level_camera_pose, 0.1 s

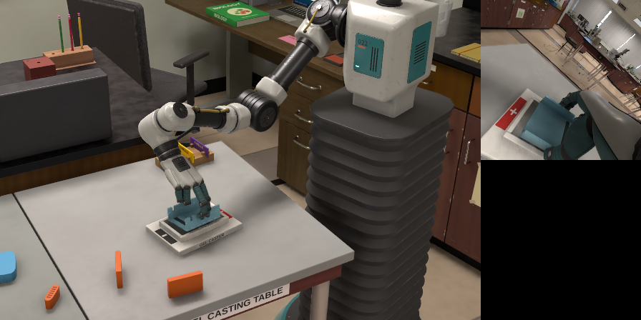R -105 991 1560, 9 99 -8, 63 -12 -77, 76, tips 15 0 124, 23 91 125, 6 92 125, -10 42 59, -21 40 53. Base. Camera 1058, 1 48 88, 100 -1 0
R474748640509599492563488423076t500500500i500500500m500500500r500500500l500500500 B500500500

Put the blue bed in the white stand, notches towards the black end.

R473749640509599492563488424061t501514501i500492500m500495500r500500498l500501499
